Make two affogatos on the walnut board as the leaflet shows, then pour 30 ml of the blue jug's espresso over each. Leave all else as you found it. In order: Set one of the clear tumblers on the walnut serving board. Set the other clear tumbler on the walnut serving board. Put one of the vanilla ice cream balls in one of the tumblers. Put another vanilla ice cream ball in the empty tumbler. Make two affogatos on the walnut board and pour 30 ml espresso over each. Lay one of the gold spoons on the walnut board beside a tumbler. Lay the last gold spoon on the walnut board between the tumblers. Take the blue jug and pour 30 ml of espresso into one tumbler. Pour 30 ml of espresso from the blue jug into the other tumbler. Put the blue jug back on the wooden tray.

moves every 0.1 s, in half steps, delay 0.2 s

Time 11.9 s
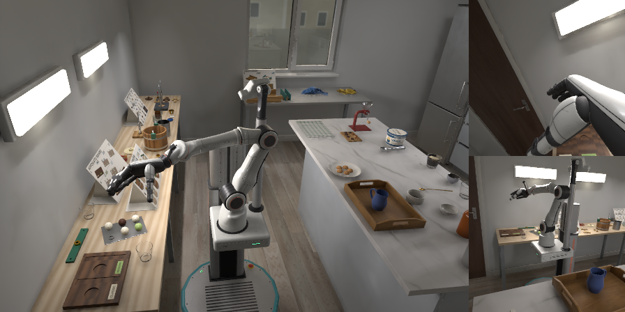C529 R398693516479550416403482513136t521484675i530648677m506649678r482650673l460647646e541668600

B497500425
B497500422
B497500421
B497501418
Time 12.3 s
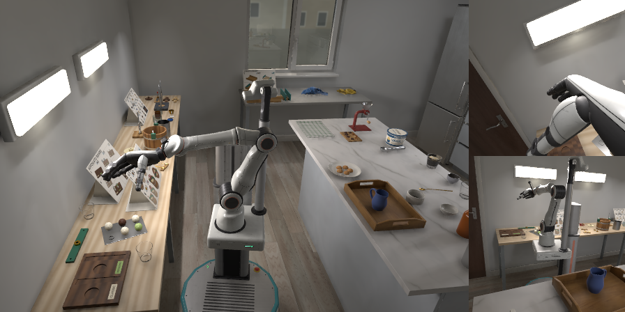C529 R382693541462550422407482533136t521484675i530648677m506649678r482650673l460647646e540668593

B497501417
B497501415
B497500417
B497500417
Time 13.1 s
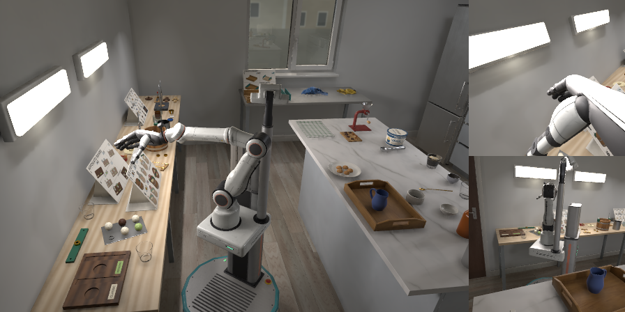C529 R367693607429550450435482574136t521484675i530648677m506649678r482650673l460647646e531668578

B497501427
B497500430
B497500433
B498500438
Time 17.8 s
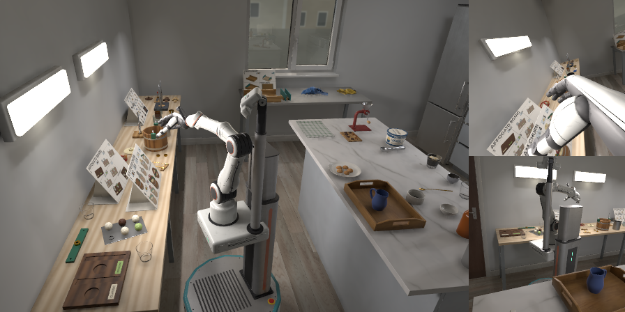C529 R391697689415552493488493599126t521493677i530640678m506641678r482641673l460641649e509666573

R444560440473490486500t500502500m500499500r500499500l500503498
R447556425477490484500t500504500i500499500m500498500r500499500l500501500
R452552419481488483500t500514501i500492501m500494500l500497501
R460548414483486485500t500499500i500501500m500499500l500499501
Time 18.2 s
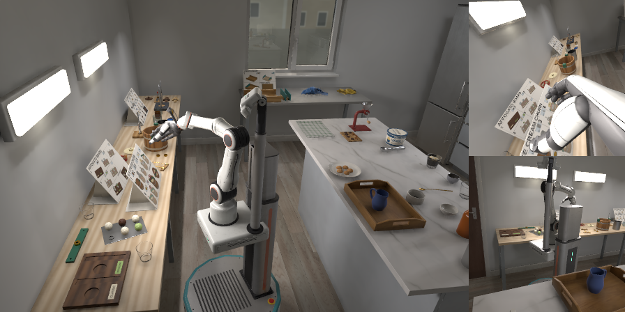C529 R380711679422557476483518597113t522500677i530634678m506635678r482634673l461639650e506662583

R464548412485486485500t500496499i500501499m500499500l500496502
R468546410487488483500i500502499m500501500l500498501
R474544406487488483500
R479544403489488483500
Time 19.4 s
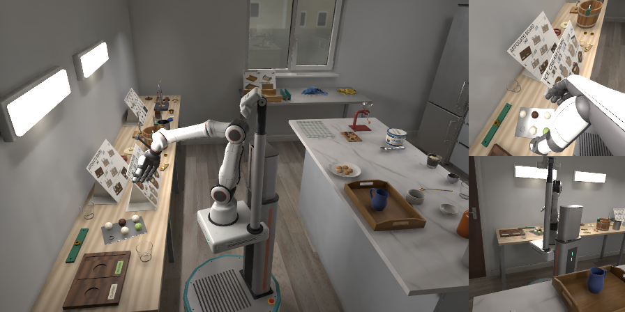C529 R369743616457574448475546585110t521501676i530632678m506632678r482633673l461635652e507660598

R526546404507488483500
R532546406509486485500
R536546407511486487500
R540546409513488489500
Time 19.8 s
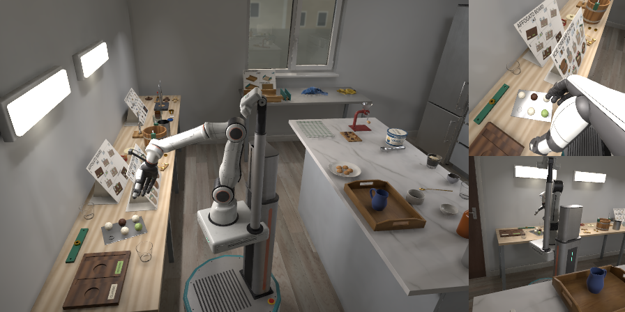C529 R374753595471581449474544586110t521501676i530632678m506632678r482633673l461635652e505660602

R542546411517488491500
R548548411522486493500
R550548410524484496500
R550548414526482502500
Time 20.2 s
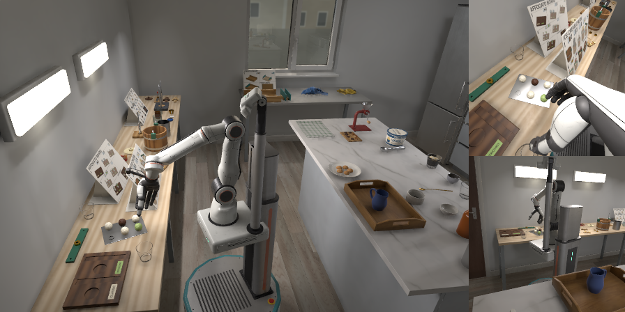C529 R383764576481589459469535589110t521501676i530632678m506632678r482633673l461635652e502659606

R551548418527482508500
R541544429523484512500
R534540440521484513500
R523530456515488511500
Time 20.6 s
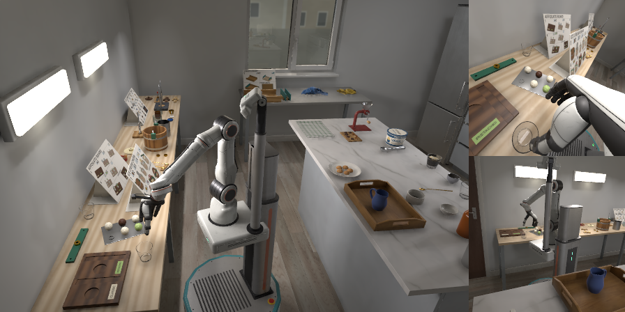C529 R394774558481595477458514590110t521501676i530632678m506632678r482633673l461635652e493658605

R514520471509490509500
R507510485
R502504498500498500500
hold
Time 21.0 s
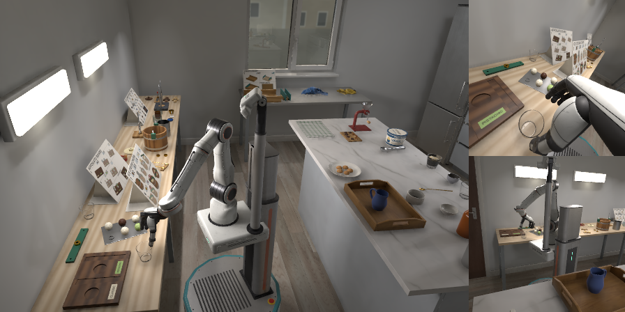C529 R398781550474596486450499587110t521501676i530632678m506632678r482633673l461635652e486659597

R500498502
R500502500t500504500i500497500m500497500r500497500
R496520496t500506500i500495500m500495500r500495500l500499501
R491538493t500506500i500495500m500495500r500495500
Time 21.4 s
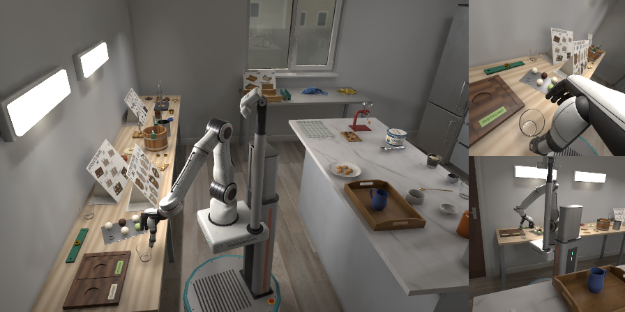C529 R398781550475596486450500587110t521501676i530632678m506632678r482633673l461635652e486659597

R489546489t500506500i500494500m500495500r500495500l500497501
R489546489t500506500i500494500m500495500r500495500l500495502
R489548491t500505500i500494500m500495500r500495500l500494502
R490546495t500505500i500495500m500495500r500495500l500495501
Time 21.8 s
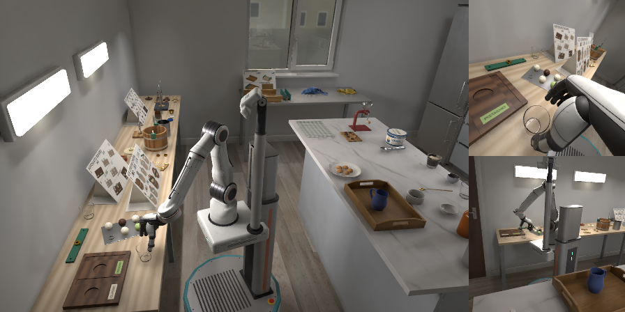C529 R396789547475596486450500587095t522509676i530624678m506625678r482626673l461630654e481660591

R490542497t500505500i500495500m500495500r500495500l500496500
R492536497t500505500i500495500m500495500r500495500l500497499
R494522498t500504500i500495500m500495500r500495500l500497500
Rt500504500i500495500m500495500r500495500l500495500
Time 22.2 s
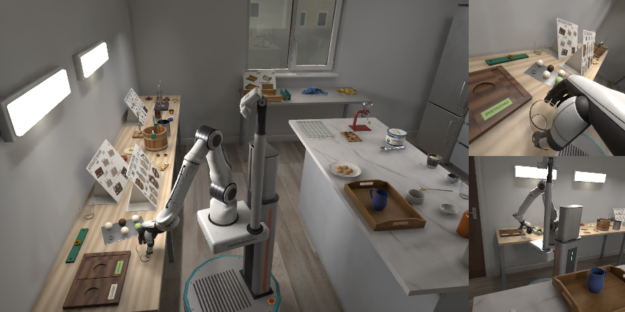C529 R394799546475596486450500587082t522515676i530618678m506619678r482620673l461623655e474662583

Rt500504500i500495500m500495500r500495500l500495500
Rt500504500i500495500m500495500r500495500l500496500
Rt500504500i500495500m500495500r500495500l500496500
Rt500499500i500501500m500495500r500495500l500495500
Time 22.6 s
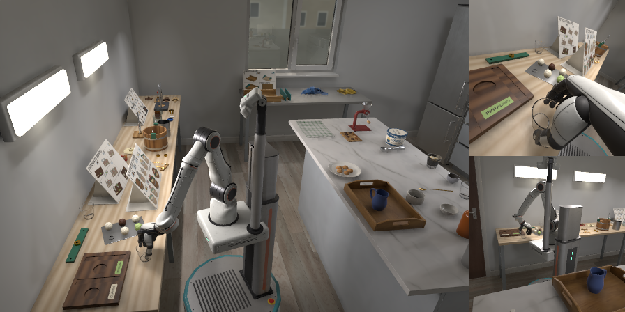C529 R393801546475596486450500587071t522520676i530611678m506613678r483613673l461617655e472663581

Ri500501500m500495500r500495500
Rt500503500i500498500m500500499r500495500l500494500
Rt500510499i500495499m500500499
Rt500516499i500493499m500499499
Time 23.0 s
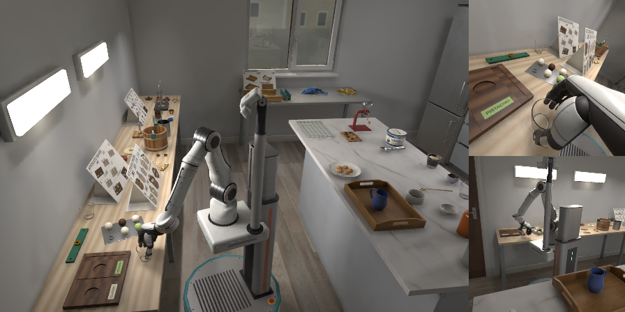C529 R393801546475596486450500587070t522518676i530611678m506608678r483607673l461611655e472663581

Ri500493500m500496500
Ri500491500m500495500r500499500
Rt501513499i500490499m500494499l500499500
hold
hold
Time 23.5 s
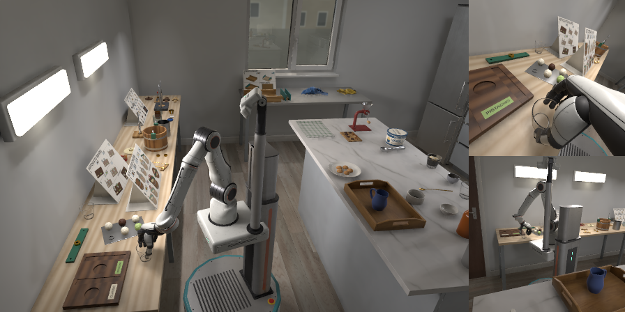C529 R393801546475596486450500587066t521522677i530610678m506609678r483604673l461607655e472663581

hold
hold
R500498502
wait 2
R498470496
R489444487500498500500
R465444458500496500500
R443460430500494500500
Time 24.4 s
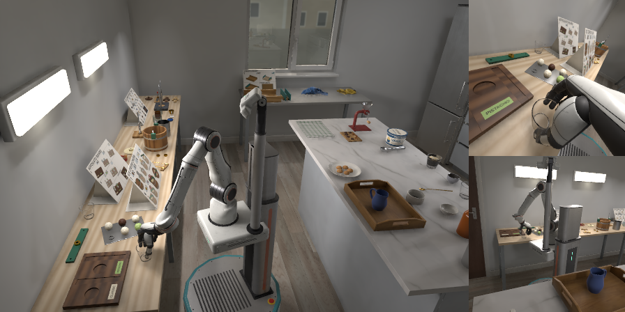C529 R393799545475596486450500587066t521522677i530610678m506609678r483604673l461606655e473662582

R430478413500494500500
R428490413498494500500
R428494415498494500500
R428492411498492502500
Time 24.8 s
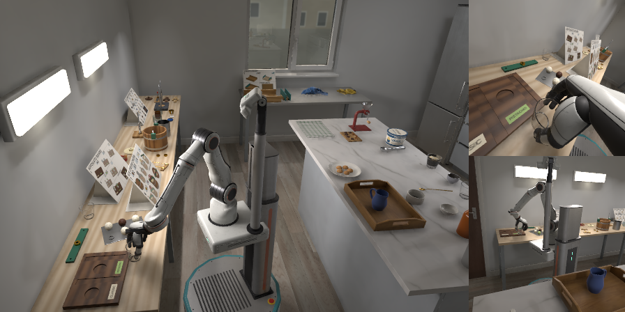C529 R382790532476596486447500585065t521523677i530608678m506609678r483604673l461606655e470664578

R428492411498492502500
R430494415498492502500
R430494415498492502500t502513498i499494499
R430492417496494502500
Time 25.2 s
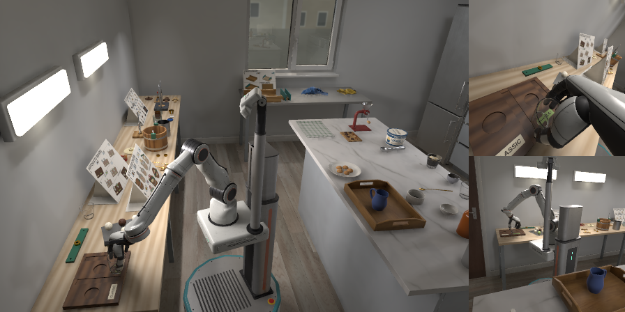C529 R367789513478596485443500582064t521523677i530608678m506609678r483604673l461606655e459673565

R439494426496494502500
R450498441
R467506460498496504500
R480512477
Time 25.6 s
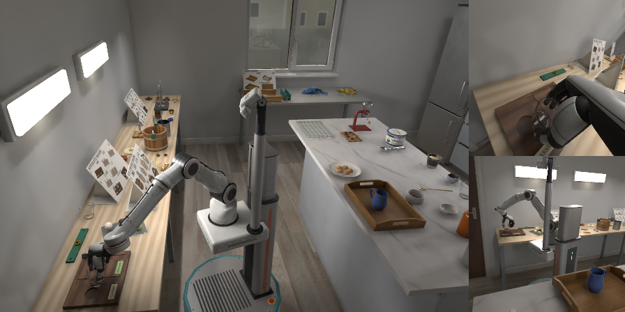C529 R352788495479596484440500580064t522523677i530609678m505609678r483604673l461606655e450684554

R491510491496498502500
hold
hold
hold
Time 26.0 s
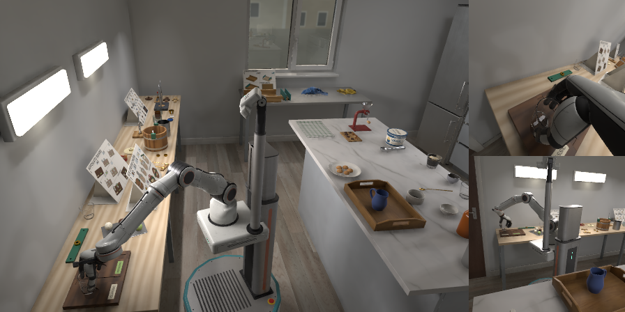C529 R347791488478596483438500579064t523523677i530609678m505609678r483604673l461606655e446691550

hold
Rt499512498
hold
hold
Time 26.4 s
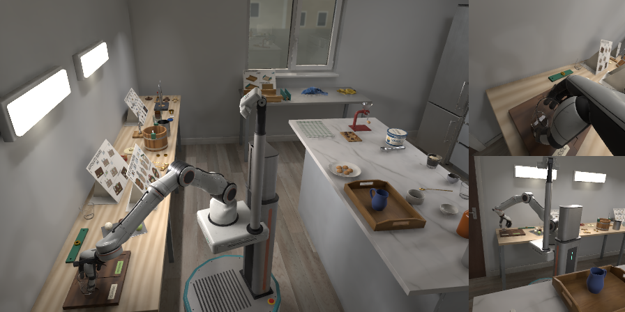C529 R346791488478596482438500578064t522523677i530609678m505609678r483604673l461606655e446690550

hold
R500500500506500496500
R502504496511500489500
R501508492511500485500
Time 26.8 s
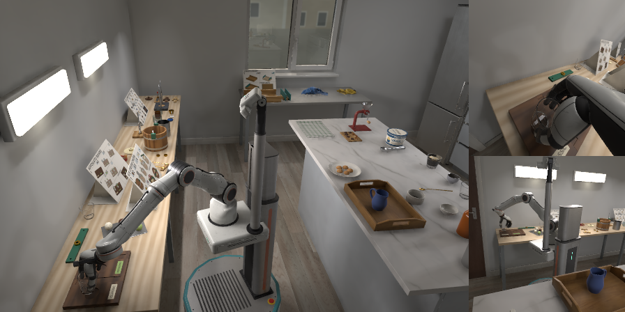C529 R347791488478596482438500578064t521523676i530608678m505609678r483604673l461606655e446690550

R501510492511500485500
R502508494509500489500
R502504496506500494500
R502498500502500496500
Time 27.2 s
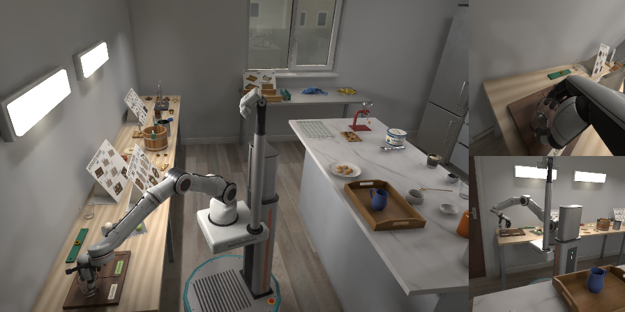C529 R347793487488599491438499579064t521523676i530608678m505609678r483604673l461606655e443697546

hold
hold
hold
R500500502
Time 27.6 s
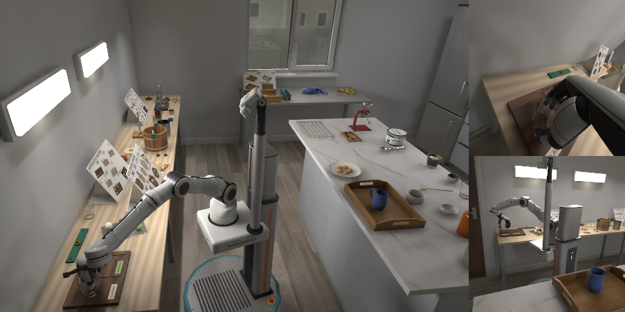C529 R348794486491599493438500579064t521523676i530608678m505609678r483604673l461606655e441701544

R500504500
R500508500
R500508500
R500508502
R500508504
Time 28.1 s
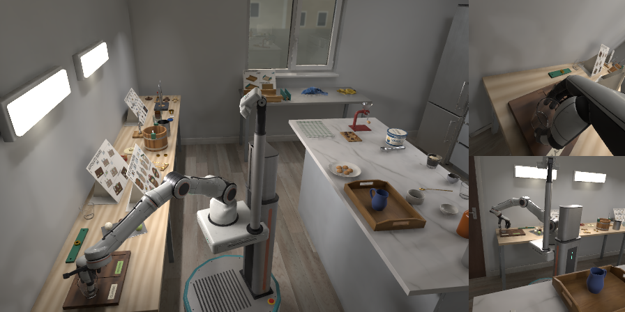C529 R347795486491599493438500579064t521523676i530608678m505609678r483604673l461606655e441702544

R502508504
R502496502
hold
hold
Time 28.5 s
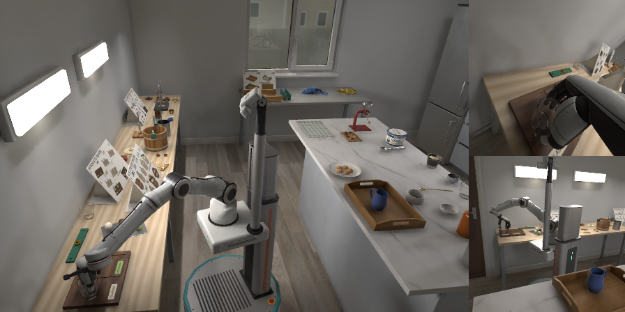C529 R347797486490599493438500578064t521524676i530608678m505609678r483604673l461606655e441702544

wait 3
R500496504t501509499i499495499m501496499
Rt500503500i500498500m500499500
R500494504t500499500i500501500m500501500r500501500l500501500
R502492502t500499500i500501500m500501500r500502500l500502500
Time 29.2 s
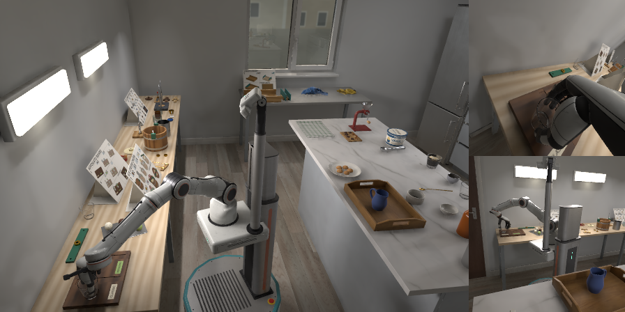C529 R347797486491599493438500579064t521523676i530609678m506609678r483604673l461606655e441702543

R502492502t500499500i500502500m500502500r500503500l500503500
R500486502t500498500i500502500m500502500r500503500l500503500
R500460506t500495500i500506500m500506500r500507500l500507500
R497432514500504502500t500490500i500511500m500512499r500516500l500515500
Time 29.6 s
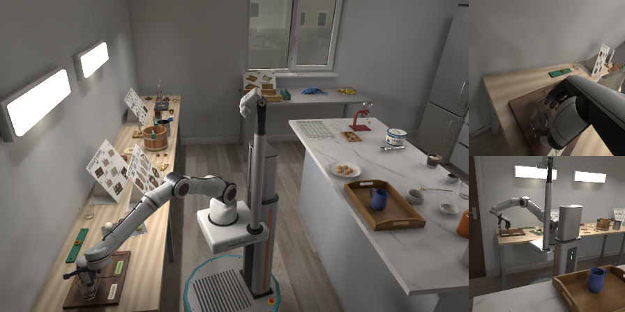C529 R347796486491599493438500578069t521521676i530611678m505612678r483606673l461609655e441702544

R487422545500510504500t500486500i500517500m500515500r500519500l501515500
R475434580498516506500t500485500i500516500m500515500r500519500l501513498
R465460605496518506500i500509500m500509500l500507498
R460484617498518506500l499507498
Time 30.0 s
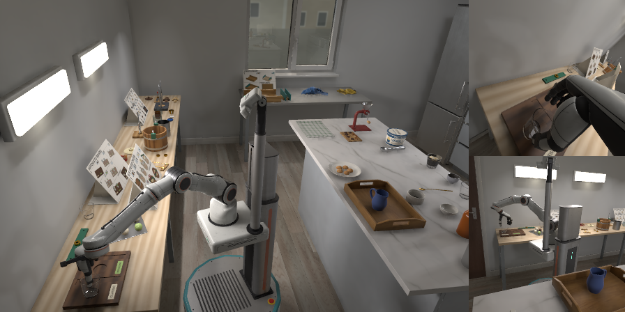C529 R345783492488599493442498582097t521508676i530627678m505626678r483625673l461626655e442697547

R460498621500518506500
R460500621500520506500
R460498619499520508500l500501500
R460500621499520508500l501499501
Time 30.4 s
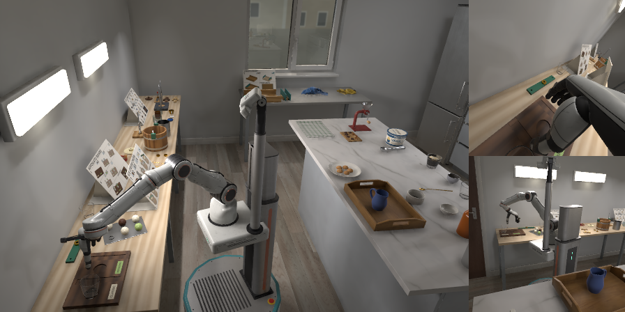C529 R336779517482598493454498589110t521501676i530632678m505633678r482633673l461634652e441687558

R460498619500518506500l501500500
R460498621500518506500
R460498619499518508500l499502499
R460500619499520508500
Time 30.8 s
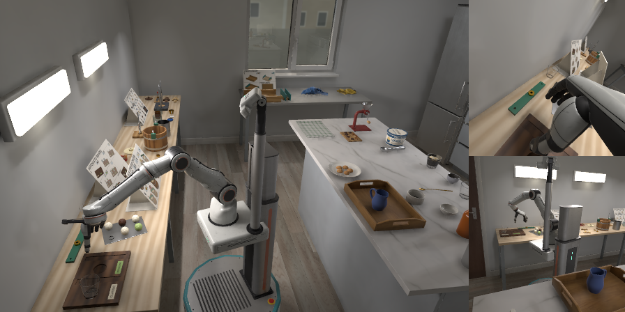C529 R327779543477597495467497594110t521501676i530632678m505633678r482633673l462633653e439683568

R460498619501520508500
R460498619501518508500
R460498617501518508500
R460498617501520508500
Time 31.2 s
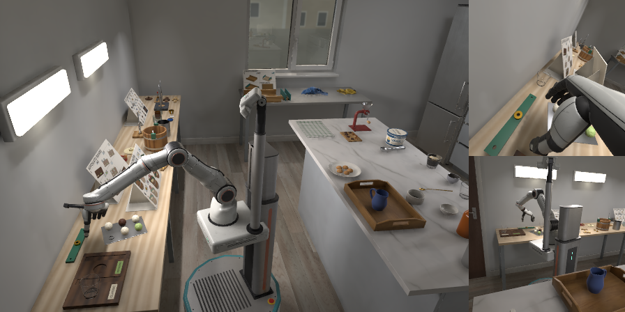C529 R318779569471596497480498598110t521501676i530632678m505633678r482633673l461631654e436681577

R458500619499520508500
R460500617499518508500
R460500617501518508500
R462498613501518508500
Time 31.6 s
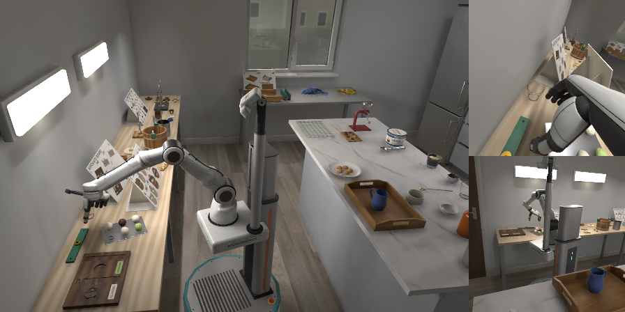C529 R308779595466594499494499600110t521501676i530632678m505633678r482633673l461631654e431683586

R465500603501518508500
R472502584500514506500
R482510555500510504500
R490516531500508504500
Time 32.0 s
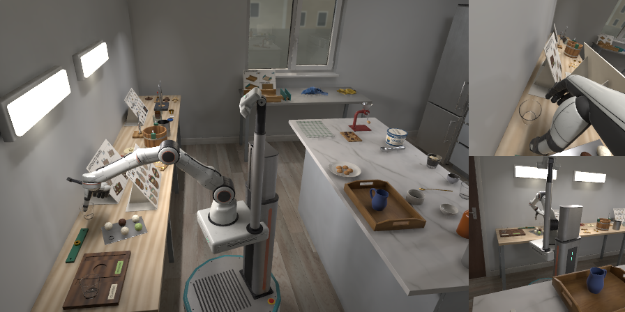C529 R300780619462592503507499600110t521501676i530632678m505633678r482633673l461631654e425688594

R497510512
R500502502
hold
hold
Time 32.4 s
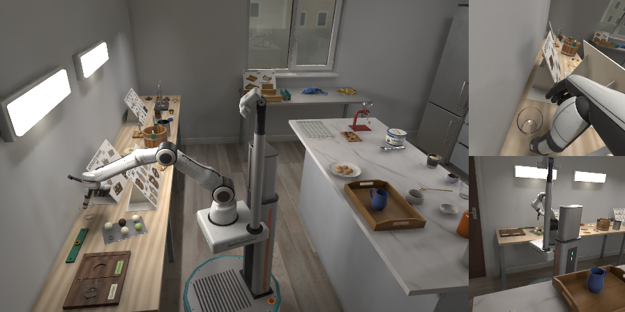C529 R298782625461592505512500599110t521501676i530632678m505633678r482633673l461631654e421691597

hold
hold
R504498498
R504498496
hold
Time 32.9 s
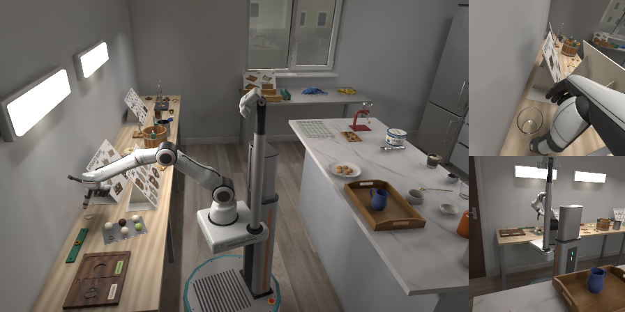C529 R298782625460592505512499599110t521501676i530632678m505633678r482633673l461631654e421691597

hold
hold
R490516503t500507500i500495500m500495500r500496500l499494501
R478534503
R474544502t500506500i500495500m500495500r500496500l499496500
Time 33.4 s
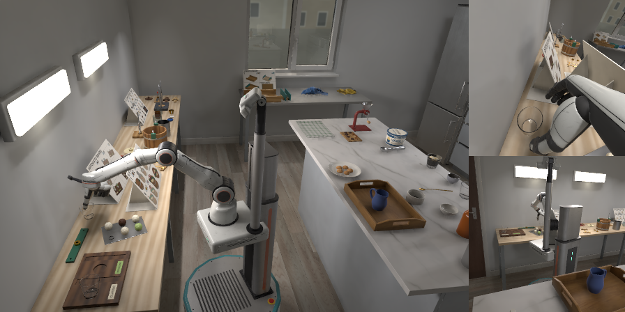C529 R298782625460592505512499599110t521501676i530632678m505633678r482633673l461631654e421691596

R474540502t500506500i500495500m500495500r500495500
R478540501t500506500i500495500m500495500l499504498
R480542503t500506500i500495500m500495500r500495500
R482540503t500505500i500495500m500495500r500495500l499505498
